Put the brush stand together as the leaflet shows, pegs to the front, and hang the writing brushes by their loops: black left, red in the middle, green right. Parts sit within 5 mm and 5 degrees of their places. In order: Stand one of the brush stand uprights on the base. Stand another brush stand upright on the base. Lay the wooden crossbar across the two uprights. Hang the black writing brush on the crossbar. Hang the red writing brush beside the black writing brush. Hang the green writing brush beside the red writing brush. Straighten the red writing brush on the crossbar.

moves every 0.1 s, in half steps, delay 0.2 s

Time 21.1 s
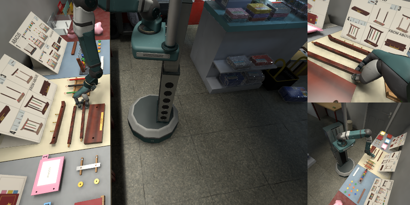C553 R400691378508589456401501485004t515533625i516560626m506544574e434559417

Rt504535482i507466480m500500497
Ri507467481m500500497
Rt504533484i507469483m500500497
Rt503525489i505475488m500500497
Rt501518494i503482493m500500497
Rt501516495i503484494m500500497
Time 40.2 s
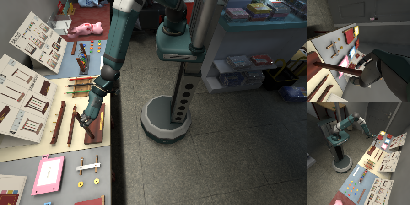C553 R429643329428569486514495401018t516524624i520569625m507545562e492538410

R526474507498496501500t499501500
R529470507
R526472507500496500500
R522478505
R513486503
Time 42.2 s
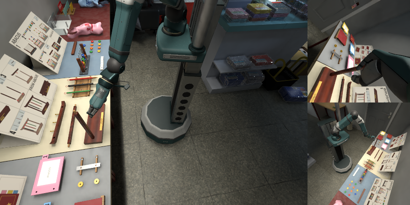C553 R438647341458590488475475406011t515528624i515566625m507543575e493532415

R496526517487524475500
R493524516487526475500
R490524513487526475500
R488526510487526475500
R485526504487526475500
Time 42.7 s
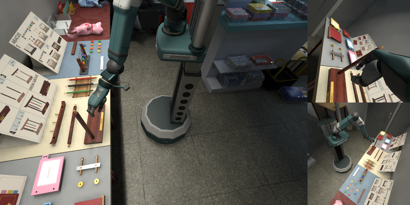C553 R438653345477596483448473419012t515527624i515566625m507543575e490535415

R483526504487526475500
R480526501485526476500
R479526499485528476500
R476526496485528476500
R475526495485528476500
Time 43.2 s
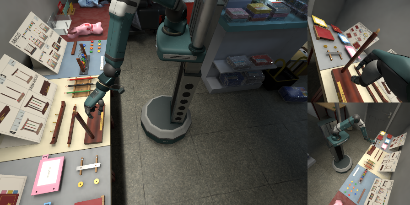C553 R434660345494596474426478437012t515527624i515566625m507543575e485540413

R475526495484528477500
R475526495485528479500
R475528495486526477500
R475528495486528477500
R476526496485528479500
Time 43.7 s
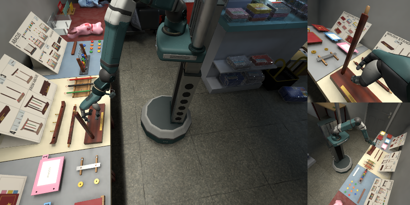C553 R428667343506592462409489459012t515527624i515566625m507543575e481548411

R477524498486526480500
R480520498489522483500
R484516500493516488500
hold
R497502500499502498500
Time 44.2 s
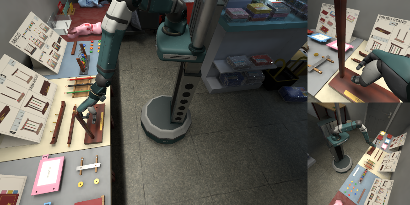C553 R423673341512586450402502479012t515527624i515566625m507543575e477555410

hold
hold
B501500500
B510500496
B525500489
B540499483
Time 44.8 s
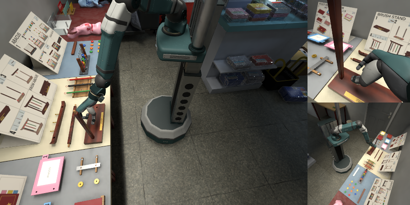C553 R423673341512586450402502480012t515527624i515566625m507543575e476555411

B548499479
B547499480
B537500485
B519500492
hold
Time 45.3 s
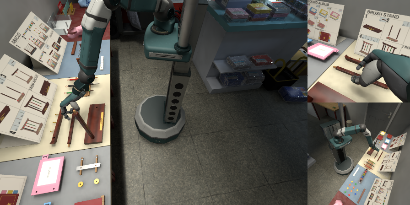C553 R394673350509586449401502486012t515527624i515566625m507543575e451555417

hold
hold
hold
hold
hold
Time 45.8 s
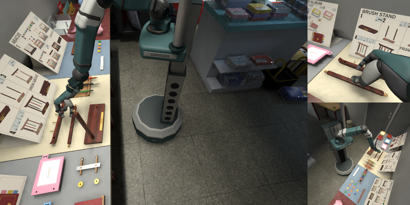C553 R391673352508586449401502487012t515527624i515566625m507543575e450555417

hold
R498500501
hold
hold
R500518500
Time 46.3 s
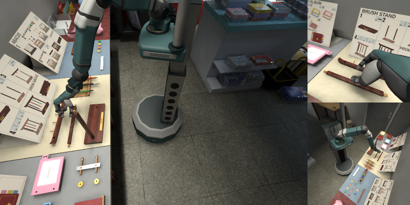C553 R391673352508586449401502487012t515527624i515566625m507543575e450555417

R499538498
R500552497
R500554497
R500552497
R501546494
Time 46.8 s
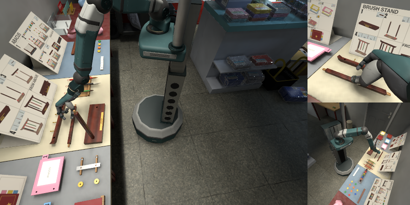C553 R391681351509586449401502487012t515527624i515566625m507543575e448563415

R501538494498498501500
R502532496
R499518498
R500506500500500500500
hold
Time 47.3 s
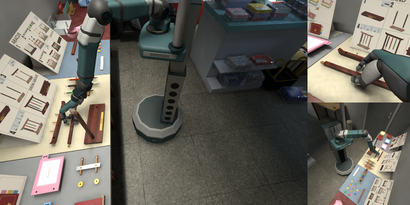C553 R391691350509586449401502486012t515527624i515566625m507543575e447572413

hold
Rt500504500i500496500
hold
Rt500504500i500496500
Rt500503500i500496500
Rt500503500i500496500
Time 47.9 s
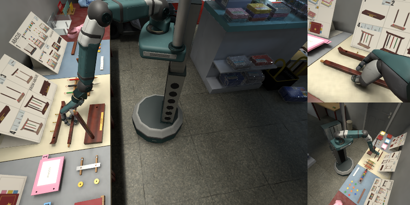C553 R391691350509586449401502486008t515531624i515563625m507543575e447571413

Rt500503500i500495500
Rt501500500i500499500
Rt501510497i502490496m500500498
Rt502520492i504480491m500500497
Rt503527489i505475488m500500497
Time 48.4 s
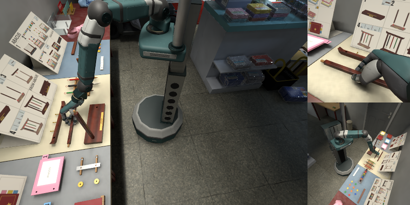C553 R391691350509586449401502486003t515533624i516559625m507543574e447571413

Rm500500497
Ri504475488m500500497
Rm500500497
Rm500500497
hold
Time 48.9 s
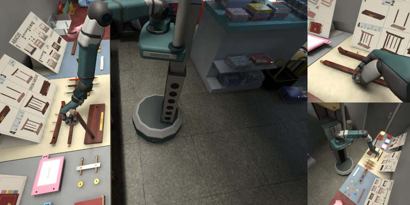C553 R391691350509586449401502486001t515534624i516558625m507544569e447571413

Rt505526489m500500498
hold
hold
Rt505525489
hold
Rt504525489
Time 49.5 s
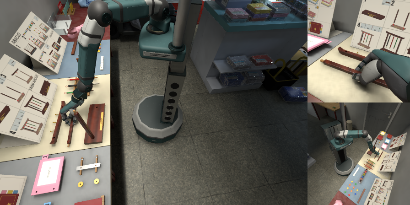C553 R391691350509586449401502486001t516534624i516558625m507544567e447571413

hold
hold
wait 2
R500478500501498502500
R500456500503496503500
R500442500505490509500
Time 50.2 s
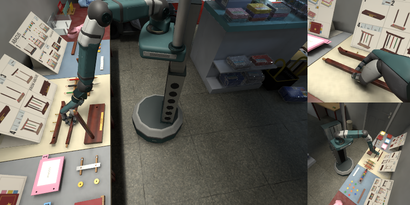C553 R391691350509586449401502486001t517535624i516558625m507544567e447570414

R503444500510484515500
R504454499514478520500
R506466495515474521500
R507472496515474524500
R507472499515474524500
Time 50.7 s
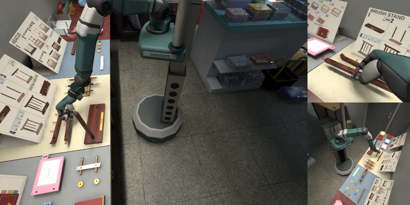C553 R391679350504590457404492473001t517535624i516558625m507544567e450560415

R508472501515476524500
R511472501515476524500
R515472506515476524500
R518472509515476524500
R520472512515476524500
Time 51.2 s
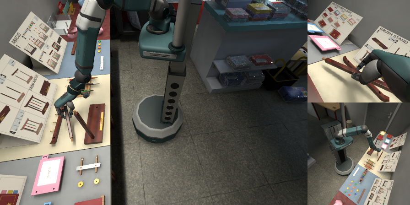C553 R393672350492595469416477450001t517535624i516558625m507544567e452553416

R521474513516476526500
R524474516516476526500
R527474519516478526500
R529474523516478526500
R530474524516478526500
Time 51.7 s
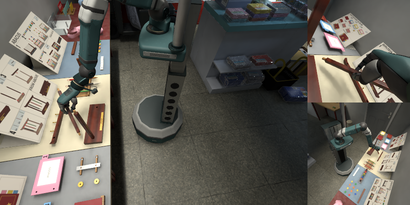C553 R398665354476595479435468431001t517535624i516558625m507544567e456545417

R530474524516478526500
R530474524516478526500
R530474524516478526500
R530476524516478526500
R530476524516480526500
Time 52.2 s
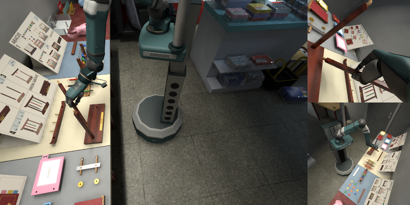C553 R405658361458590486458467415001t517535624i516558625m507544567e460537420

R529476525516480528500
R529476525516480528500
R530476527517480527500
R529476525517480527500
R529476525516482528500
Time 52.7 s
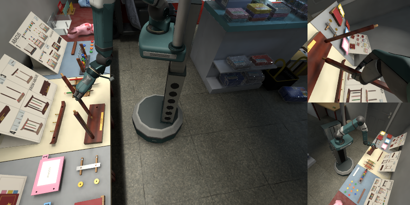C553 R412651367439578489482473406001t517535624i516558625m507544567e465531422

R529476525516482528500
R529478528516482528500
R527478527516484528500
R526480525515484527500
R519482520512488521500
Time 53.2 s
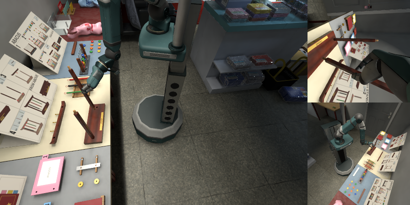C553 R419645374423562488503485401001t517535624i516558625m507544567e469526424

R514488514508492516500
R506494508
R503498503503498503500
hold
R498500501500500500500
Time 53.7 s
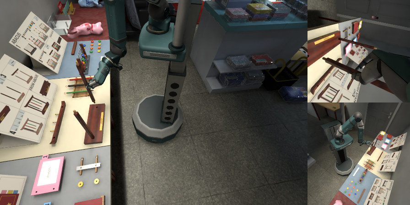C553 R422641378416552486513494401001t517535624i516558625m507544567e470525425

R498502501
R500512500504498502500
R500524500508496504500
R500542500510496502500
R500552500508496504500
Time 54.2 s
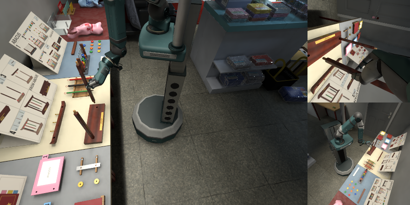C553 R422642378415551486514497401001t517535624i516558625m507544567e469526424

R500548500
R500536500
R501520502502500499500
hold
hold
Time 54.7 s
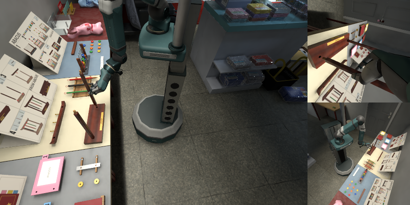C553 R422653378414550487516502401001t517535623i516558625m507544567e465535418

hold
R500480500
R500458500
R500436500
R501428502
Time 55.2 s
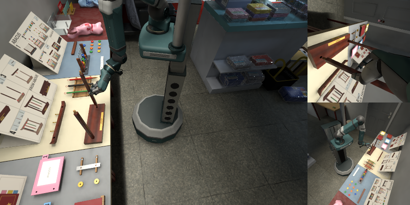C553 R422650378415551487516502401001t517535623i516558625m507544567e467531420

R500436500
R498452501
R498474501
hold
R500500500
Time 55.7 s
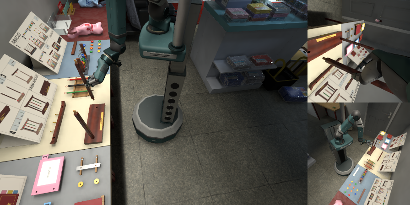C553 R422636378415551487516502401001t517535623i516558625m507544567e474520429

R500500500498500501500
hold
hold
B500500499
B503500491
B507500475
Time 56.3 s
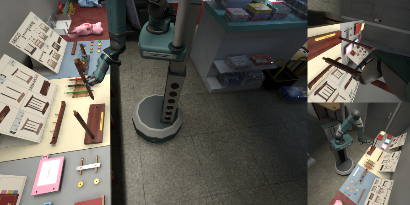C553 R422636378414550487516501401001t517535623i516558625m507544567e474520429

R497500503 B512500456
B516499441
R497500503 B520499432
B520499429
B519499433
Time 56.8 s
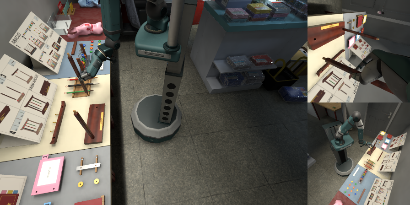C553 R406636393413550498503502400001t517535623i516558625m507544567e462520438

B517499441
B513499455
B508500473
R503498497
R505498496
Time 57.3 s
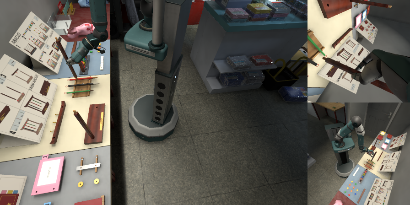C553 R384636420415550515483502401001t517535623i516558625m507544567e450520452

hold
hold
hold
hold
R513502481500496500500
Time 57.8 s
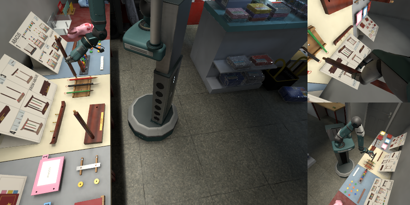C553 R384636420415550516483502402001t517535623i516558625m507544567e450520452

R525506461500490500500
R540512438500482500500
R552514425500478500500
R562514418500476500500
R569514417500474500500
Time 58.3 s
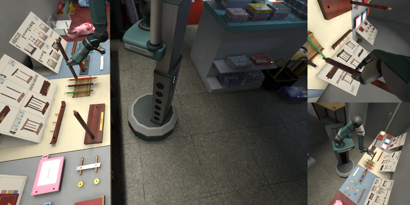C553 R390638411414550508491502400001t517535623i516558625m507544567e452522446

R574516417500474500500
R577516420500474500500
R581514425500474500500
R582516429500476500500
R575530440499478498500
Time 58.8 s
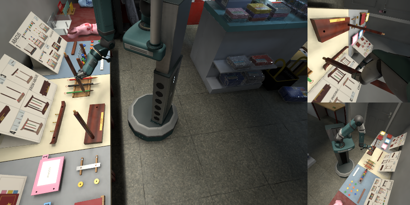C553 R407642390414550490513502401001t517535623i516558625m507544567e458525434

R561544452499482498500
R540550470500488500500
R521544485
R510528497
hold
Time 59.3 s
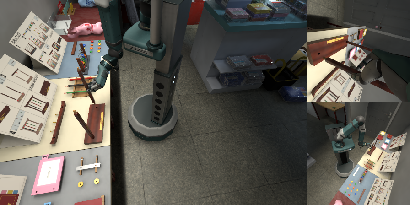C553 R421651378416550477527503404001t517535623i516558625m507544567e460534423

hold
hold
R485484504500504500500
R468468511500508500500
R454454520500510500500
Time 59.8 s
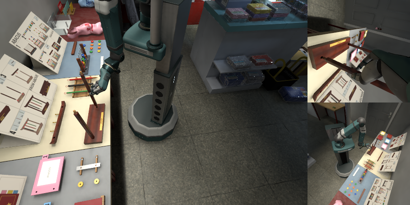C553 R422653378417550477528502404001t517535623i516558625m507544567e459534423

R448448525501512502500
R451452522501512502500
R463464518500508500500
R479480509500506500500
R491492505
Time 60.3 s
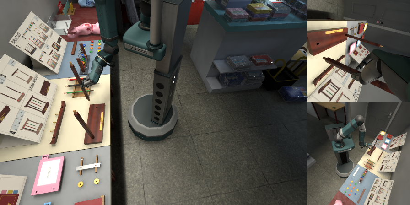C553 R411642383415550485519503402001t517535623i516558625m507544567e459525433

hold
hold
hold
hold
B496500499
B483500499
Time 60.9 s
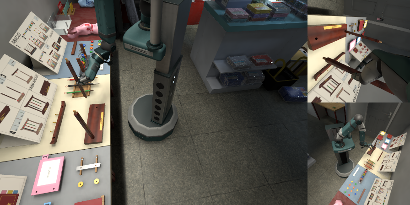C553 R409641384414550486518503402001t517535623i516558625m507544567e459524434

B469500500
B462500503
B467500504
B482500503
hold
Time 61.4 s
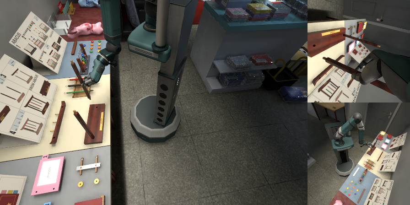C553 R420640379414550487517503402001t517535623i516558625m507544567e471524428

hold
hold
hold
hold
hold
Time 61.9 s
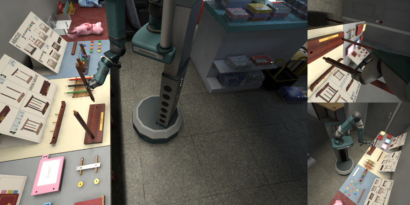C553 R422641377414550486518503402001t517535623i516558625m507544567e473524428

hold
hold
R501514502
R501530502
R500544500
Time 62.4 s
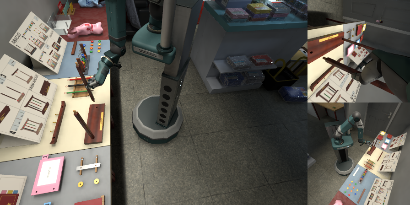C553 R422641377414550486517503402001t517535623i516558625m507544567e472525427

R502552499
R503546500
R501534502
R501518502
hold
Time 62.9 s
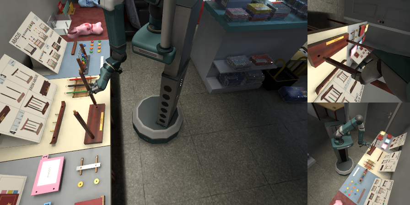C553 R422652378414550486517503402001t517535623i516558625m507544567e467534421

hold
hold
R500502500
R500506500
R500510500
R500512500
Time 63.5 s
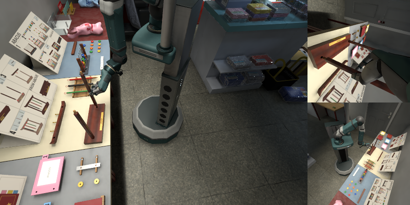C553 R422654378414550486517503402001t517535623i516558625m507544567e466536420

R500512500
R500512500
R501512502
R501512502
R500512500
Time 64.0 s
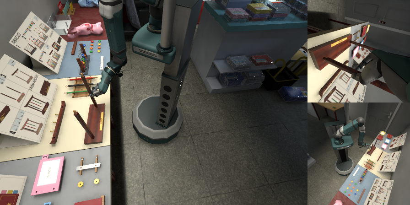C553 R422657378414550486517503402001t517535623i516558625m507544567e465539418

R500512500
R500508500
hold
hold
Rt498488500i499506500
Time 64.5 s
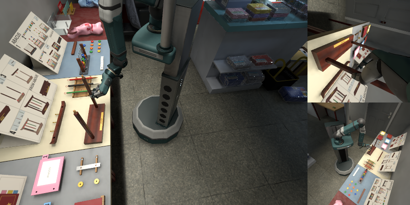C553 R422659378414550486517503402001t517535623i516558625m507544567e464541417

hold
R501502502t498486500i499507500
Rt498492500i499507500
Rt500500501i503506500
Rt500504501
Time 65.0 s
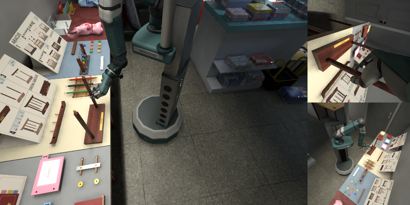C553 R422660378414550486517503402017t515522623i515564625m507544566e464541417

Ri504501501
Ri503500501
R500500500
hold
hold
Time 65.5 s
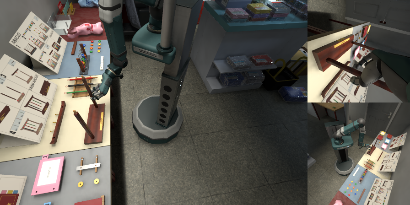C553 R422660378414550486517503402017t515525624i520569625m507544566e464541417

R511494501500498500500
R522486505500496500500
R532480507500496500500
R535480507500494500500
R534480506500494500500
